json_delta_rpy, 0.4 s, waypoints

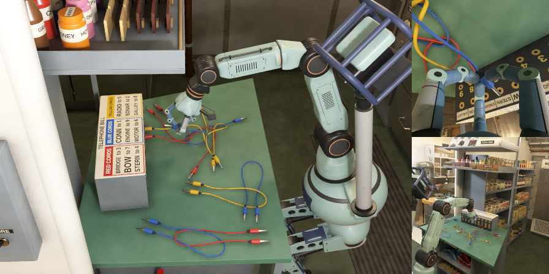R 567 59 106, 40 3 -91, 75 56 35, 9, tips 0 -10 130, 15 8 131, -10 4 129. Base. Camera 521 1277 1112, -4 -76 -65, -100 3 2

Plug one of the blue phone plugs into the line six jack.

{"arm": {"position": {"x": 25.8, "y": 1.5, "z": -70.4}, "rotation": {"roll": 0.2, "pitch": -1.9, "yaw": 5.6}, "grip": 0.00, "thumb": {"thumb_x": 0.0, "thumb_y": 7.3, "thumb_z": -5.4}, "index": {"index_x": -14.6, "index_y": -13.3, "index_z": -13.0}, "middle": {"middle_x": 8.9, "middle_y": 2.8, "middle_z": -5.0}}, "base": {"forward": 0.1, "left": 0.0, "turn_left": 0.0}}
